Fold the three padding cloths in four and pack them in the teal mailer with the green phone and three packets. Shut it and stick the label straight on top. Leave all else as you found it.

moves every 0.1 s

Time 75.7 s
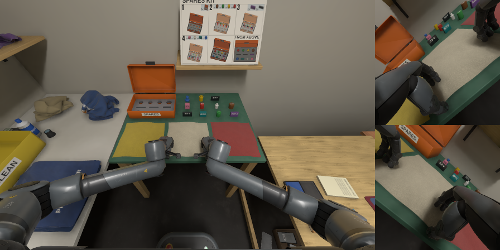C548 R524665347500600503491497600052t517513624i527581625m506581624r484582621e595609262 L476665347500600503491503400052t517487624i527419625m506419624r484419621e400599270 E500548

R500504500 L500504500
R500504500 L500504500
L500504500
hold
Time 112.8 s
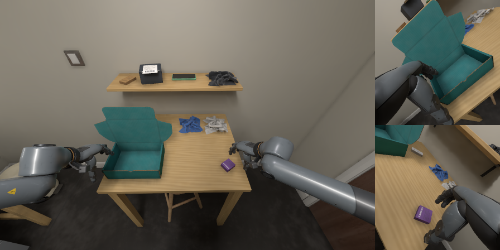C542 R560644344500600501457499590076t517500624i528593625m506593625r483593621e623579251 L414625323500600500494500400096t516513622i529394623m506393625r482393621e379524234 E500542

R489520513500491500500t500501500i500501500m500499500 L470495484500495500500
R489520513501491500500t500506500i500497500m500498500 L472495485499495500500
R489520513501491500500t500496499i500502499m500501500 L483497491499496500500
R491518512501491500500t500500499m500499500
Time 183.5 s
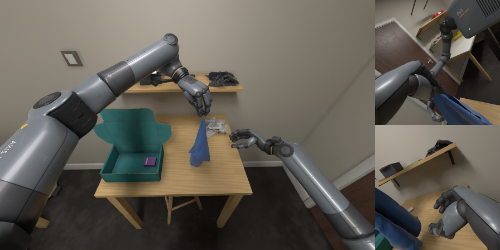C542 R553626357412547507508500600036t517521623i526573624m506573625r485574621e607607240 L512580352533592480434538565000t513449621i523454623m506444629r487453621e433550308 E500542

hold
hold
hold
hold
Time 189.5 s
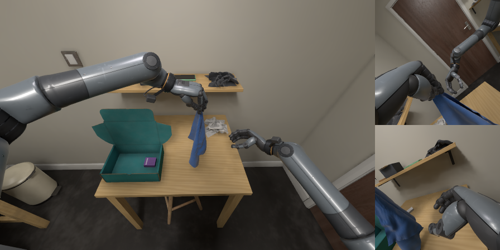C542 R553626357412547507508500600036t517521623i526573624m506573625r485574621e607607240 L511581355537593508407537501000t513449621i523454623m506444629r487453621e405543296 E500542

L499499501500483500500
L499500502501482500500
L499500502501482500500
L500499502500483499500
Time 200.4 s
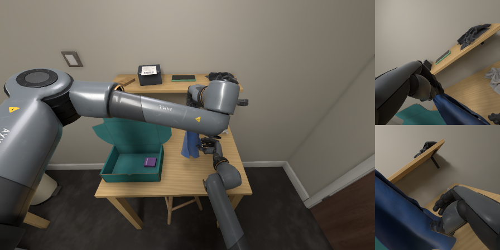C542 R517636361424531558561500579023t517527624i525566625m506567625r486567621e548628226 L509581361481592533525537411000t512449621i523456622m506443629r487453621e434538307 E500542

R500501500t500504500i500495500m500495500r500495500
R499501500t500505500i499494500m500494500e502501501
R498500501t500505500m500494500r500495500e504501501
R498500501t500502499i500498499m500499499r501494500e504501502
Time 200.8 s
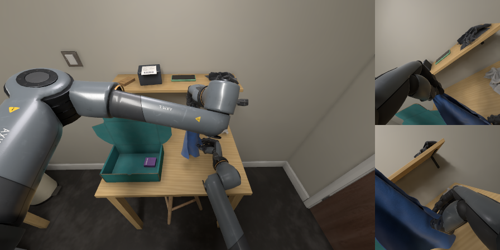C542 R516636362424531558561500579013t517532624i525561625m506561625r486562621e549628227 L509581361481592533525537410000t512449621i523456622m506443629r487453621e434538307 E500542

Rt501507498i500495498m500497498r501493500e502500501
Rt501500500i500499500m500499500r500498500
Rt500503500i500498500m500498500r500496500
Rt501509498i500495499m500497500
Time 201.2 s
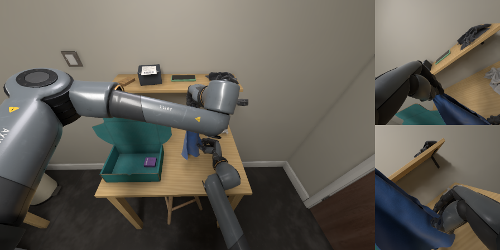C542 R516636362424531558561500579008t517535623i525558624m506559624r487556621e550629227 L509581361481592533525537411000t512449621i523456622m506443629r487453621e434538307 E500542

Rt502519493i499489496m500494498
Rt503523490i499486495m500492497r500498500
Rt502519491m500493497r500498500
Ri499487495
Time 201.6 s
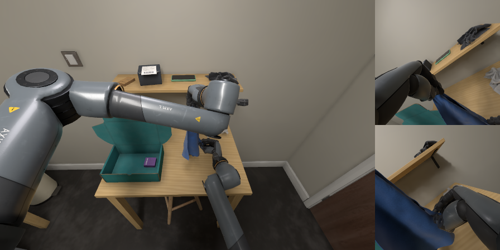C542 R516636362424531558561500579000t517544620i524555624m506554623r487553621e550629227 L509581361481592533525537410000t512449621i523456622m506443629r487453621e434538307 E500542

Rt503517492m500495498r500498500
Ri499487494
Ri499486494r500498500
Rt503517492m500495498
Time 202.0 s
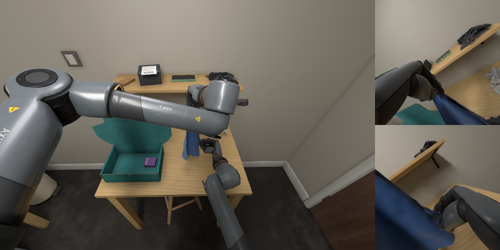C542 R516636362424531558561500580000t517544620i524555624m506554623r487551621e550629227 L509581361481592533525537410000t512449621i523456622m506443629r487453621e434538307 E500542

hold
hold
R503498499500499499500 L499500498500501499500
R506496498500497497500m500495498 L498501497500503499500
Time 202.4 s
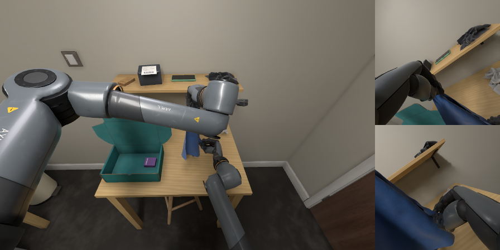C542 R517636361424532557560499580000t516544620i524554624m506553623r487551621e551629227 L508581361482593533524537410000t512449621i523456622m506443629r487453621e433538307 E500542

R507495497500496495500 L498501497499504498500
R508495496501496494500 L498501496499503498500
R509495496501496494500t504518492e532498503 L497501496499504498500
R509495496500495494500 L497501496499504498500
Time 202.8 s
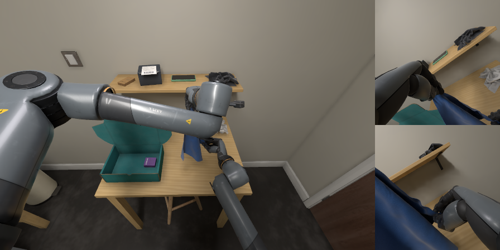C542 R521634360424538552554493584000t517545620i524555624m506554623r487551621e563629228 L507582359487594533519535408000t512449621i523456622m506443629r487453621e429538306 E500542

R510495496500494493500 L496501495499504498500
R511493496500494493500i499485494m500494498r500499500 L496501495498505498500
R512493495500494492500 L495501495498506498500
R513493495500494492500 L494502495498506497500
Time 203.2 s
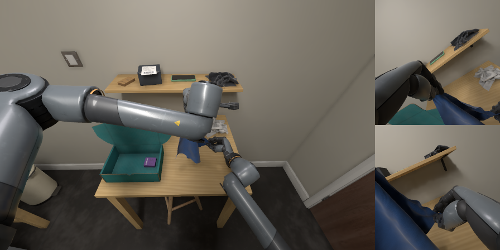C542 R525632357424547545545488588000t516545620i524554624m506553624r487550621e578625230 L506582357493595531513532406000t512449621i523456622m506443629r487453621e423539305 E500542

R513491495501493492500m500494497 L494503495499505497500
R514490495501493491500t504518491i499485493r500499500 L494503495499505497500
R515490495500493491500 L494504494498506497500e483499492
R515490495500493491500 L494505494498506497500
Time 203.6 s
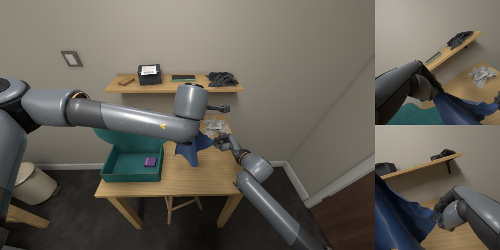C542 R531628355426555539535482592000t516545620i524554624m506553623r487549621e595618233 L504584355499595530508530405000t512449621i523456622m506443629r487453621e415539302 E500542

R514489494500493491500 L494505494498506497500
R514487494500493491500 L494506494498507497500
R514487494501493491500 L493507494498507497500
R514486495501492490500 L493507494499506497500
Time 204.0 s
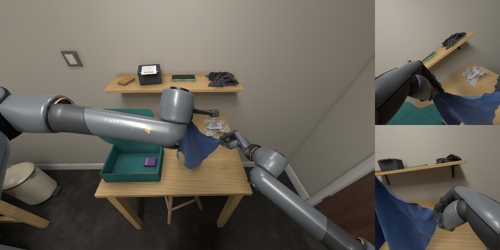C542 R538623352431566531521477595000t516545620i524554624m506553623r487549621e610605236 L501586352507596527499527404000t512449621i523456622m506443629r487453621e408541298 E500542

R513485494500492490500t504518492 L495508494499506497500
R513485494500492491500e527456508 L496509495498506497500
R512486494500493491500m500493497e523455507 L496510494498506497500
R511485494500493490500 L496509494498507497500
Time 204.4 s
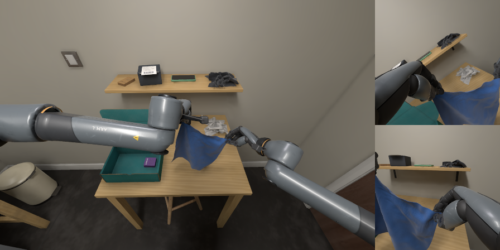C542 R544617349439575524506475597000t516546620i524554624m506554624r487549621e621587240 L499591349514596523491525404000t512449621i523456622m506443629r487453621e402543294 E500542

R510485494500493491500 L497509494498507497500
R509485494501493491500 L498509494498506497500
R508486495501493491500 L499509495499506497500
R508487495500493491500 L500508495499506497500
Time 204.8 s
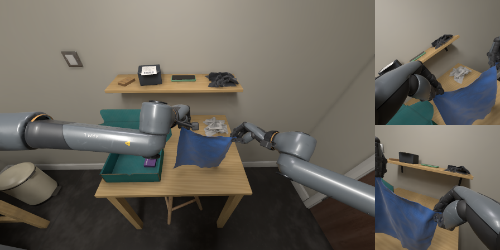C542 R549611347447583518493474596000t516546620i524554624m506554624r487549621e627569242 L499595347520596520483523404000t512449621i523456622m506443629r487453621e397546290 E500542

R507488495500493492500 L500508495498505497500
R505488494500493492500 L501507495498505497500
R505489494500494492500 L501506495499505498500
R505489495500494492500 L501506495499505498500
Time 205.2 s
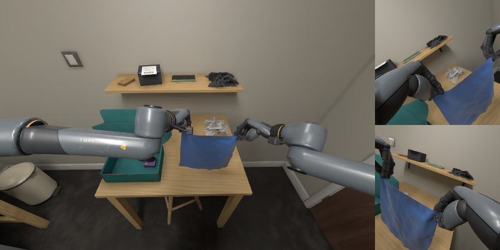C542 R552606344456589514480475595000t516546620i524554624m506554624r487549621e628551243 L500598344525596516476522405000t512449621i523456622m506443629r487453621e394548288 E500542

R504490495500494493500 L501506495499505498500
R504491496500495493500 L501505496499505498500
R504492496500495493500 L501505497499504498500
R504493496500495494500 L501504497499504498500
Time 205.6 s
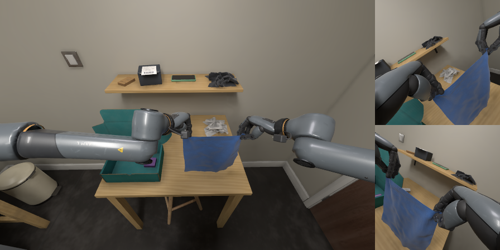C542 R554603343464593511471478593000t516546620i524554624m506554624r487549621e626540243 L501600342529595512470521407000t512449621i523456622m506443629r487453621e393549286 E500542

R504494496500496495500 L501503497499504498500
R503495497500497496500 L500503497499503498500
R502497498500498497500
hold
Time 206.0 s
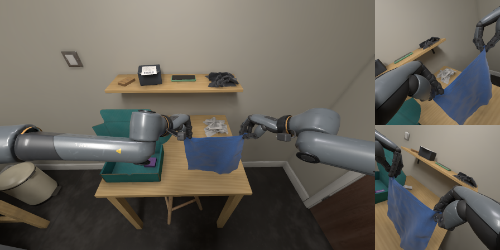C542 R555601342469595510466479592000t516546620i524554624m506554624r487549621e626536242 L501601341531594510467521408000t513449621i523456622m506443629r487453621e392550285 E500542

L500500500
hold
hold
hold
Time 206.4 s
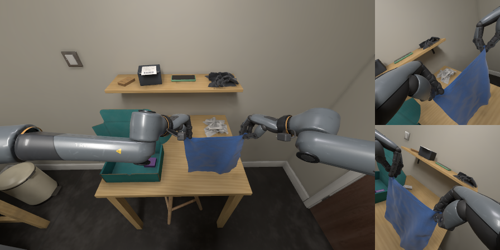C542 R555601342469595510466479592000t516546620i524554624m506554624r487549621e625536242 L501601341531594510468521408000t513449621i523456622m506443629r487453621e391550285 E500542

hold
hold
hold
hold
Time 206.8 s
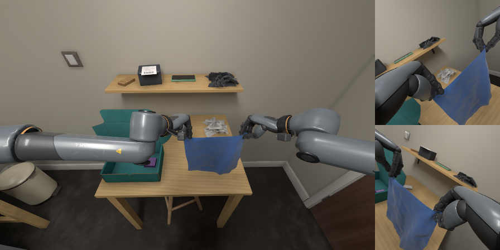C542 R555601342469595510466479592000t516546620i524554624m506554624r487549621e625536242 L501601341531594510468521408000t513449621i523456622m506443629r487453621e392550285 E500542

hold
hold
hold
hold
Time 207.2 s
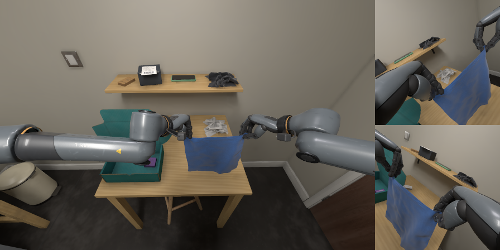C542 R555601342469595510466479592000t516546620i524554624m506554624r487549621e625536242 L501601341531594510468521408000t513449621i523456622m506443629r487453621e392550285 E500542

hold
R502500496 L502500496500500501500
R504501492 L504501492500499501500
R506502490501501500500 L506502490500498502500
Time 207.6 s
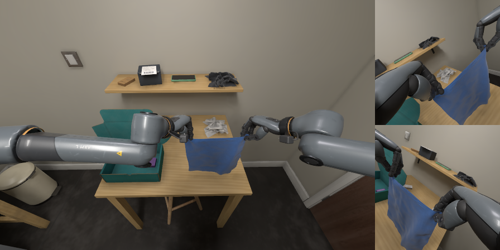C542 R556601339469595510466479592000t516546620i524554624m506554624r487549621e625533241 L502601339530595511468521407000t513449621i523456622m506443629r487453621e392550286 E500542

R506503490501501499500 L507503490500498502500e507500507
R506504490 L507503490501498502500
R507504491 L507504491501498502500
R507504492500501499500 L507505491500497503500
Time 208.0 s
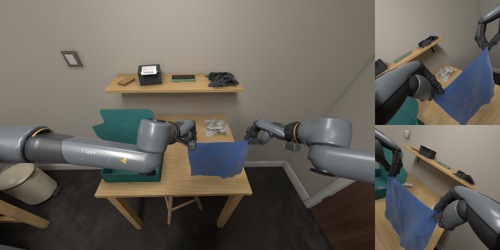C542 R559603336470595511467479592000t516546620i524554624m506554624r487549621e622526237 L505603335527595513471521407000t513449621i523456622m506443629r487453621e395551289 E500542

R506505492 L507505492500497503500
R506507492500501499500 L506505493501497503500
R506508493500501499500 L506507494501497503500
R504508495500501499500 L505508495501497503500
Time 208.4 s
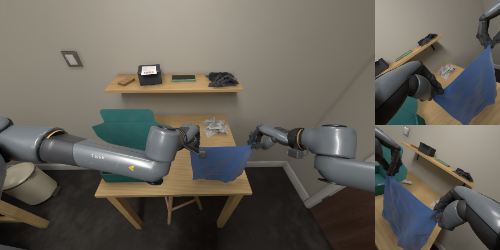C542 R562606333472595512468479593000t516546620i524554624m506554624r487549621e622526235 L508605332522596515474520406000t513449621i523456622m506443629r487453621e399553293 E500542

R503509497500501499500 L503508497501497503500
R502510499501501499500 L502510500501497502500
R501511501 L501511502500498502500
R500512506500500499500 L500513505500499501500
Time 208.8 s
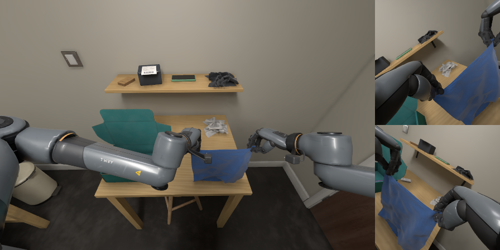C542 R562610333473595513469479593000t516546620i524554624m506554624r487549621e624529235 L509610333518597516477520405000t513449621i523456622m506443629r487453621e403556295 E500542

R500513509 L500514509
R500512512 L499512512e502503501
R500509514 L499509514e503499502
R500507515 L499507516
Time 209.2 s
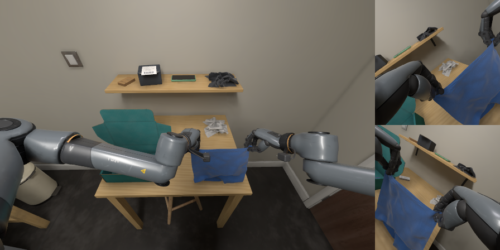C542 R562615338474596513469479593000t516546620i524554624m506554624r487549621e626535241 L509615338519597517477521405000t513449621i523456622m506443629r487453621e404558296 E500542

R500506516 L500506516
R500505517 L500506516
R500506517 L499507517
R500508516 L499508516
